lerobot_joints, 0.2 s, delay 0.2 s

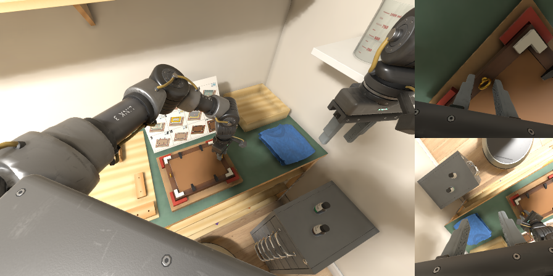R joints 132 24 -114 117 -67 32 157, 450 -170 462, 0 0 -100, -42 91 0, 50. L joints 81 4 -126 65 -53 6 -130, 565 113 65, 0 0 -100, -96 28 0, 32. Torso joints 840. Base. Head 20 52. Camera 121 26 769, 58 21 -79, 34 -94 0
{"right_j1.pos": 132.1, "right_j2.pos": 23.9, "right_j3.pos": -113.9, "right_j4.pos": 117.3, "right_j5.pos": -67.5, "right_j6.pos": 31.6, "right_j7.pos": 156.9, "right_grip.pos": 46, "left_j1.pos": 80.7, "left_j2.pos": 3.9, "left_j3.pos": -125.8, "left_j4.pos": 64.8, "left_j5.pos": -53.0, "left_j6.pos": 6.3, "left_j7.pos": -130.1, "left_grip.pos": 29, "t1.pos": 840.2, "forward.pos": 0.0, "left.pos": 0.0, "turn_left.pos": 0.0, "pan.pos": 19.9, "tilt.pos": 52.0}

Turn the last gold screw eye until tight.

{"right_j1.pos": 132.1, "right_j2.pos": 23.8, "right_j3.pos": -113.9, "right_j4.pos": 117.3, "right_j5.pos": -67.5, "right_j6.pos": 31.6, "right_j7.pos": 156.9, "right_grip.pos": 46, "left_j1.pos": 75.5, "left_j2.pos": 6.2, "left_j3.pos": -112.2, "left_j4.pos": 61.5, "left_j5.pos": -62.6, "left_j6.pos": -1.8, "left_j7.pos": -85.8, "left_grip.pos": 29, "t1.pos": 840.2, "forward.pos": 0.0, "left.pos": 0.1, "turn_left.pos": 0.0, "pan.pos": 19.9, "tilt.pos": 52.0}
